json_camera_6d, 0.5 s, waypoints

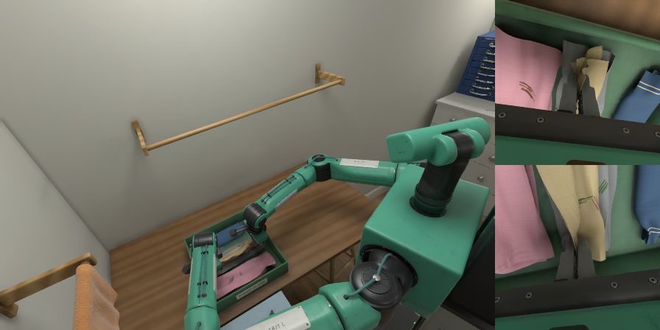R 35 333 1058, 4 71 71, -53 -59 61, 3. L -135 414 986, 4 70 71, -53 -59 61, 4. Base. Camera 1730, -13 -79 -60
{"right": {"position": [0.035, 0.333, 1.058], "rotation": [-0.848, 0.395, -0.353, -0.529, -0.587, 0.613], "gripper": 0.003}, "left": {"position": [-0.135, 0.414, 0.986], "rotation": [-0.849, 0.401, -0.343, -0.526, -0.588, 0.615], "gripper": 0.004}, "base": [0.000, 0.000, 0.000]}

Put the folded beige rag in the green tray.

{"right": {"position": [0.036, 0.342, 1.063], "rotation": [-0.848, 0.396, -0.352, -0.528, -0.581, 0.620], "gripper": 0.000}, "left": {"position": [-0.134, 0.422, 0.992], "rotation": [-0.850, 0.395, -0.348, -0.525, -0.589, 0.615], "gripper": 0.000}, "base": [0.000, 0.000, 0.000]}
